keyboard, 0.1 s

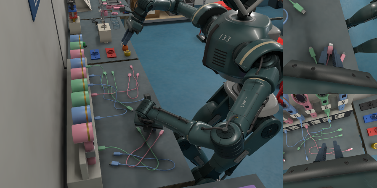R -89 571 1286, -50 86 -11, -22 0 98, 23. L 37 776 864, 11 86 50, 98 0 -22, 17. Base. Camera 791, 0 57 82, 100 1 0

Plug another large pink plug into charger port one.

L> x17
